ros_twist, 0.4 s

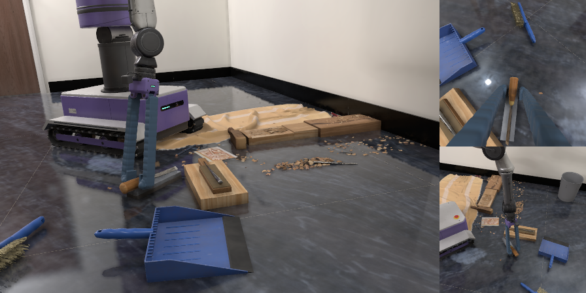R 524 -496 53, -3 -24 -97, -100 9 0, 50. Camera 1318 -1278 472, -51 81 -29, 86 51 -6

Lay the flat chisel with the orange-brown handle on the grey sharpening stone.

twist: {linear: {x: 0.000, y: 0.000, z: 0.041}, angular: {x: 0.00, y: 0.00, z: 0.00}}
gripper: {position: 0.050}
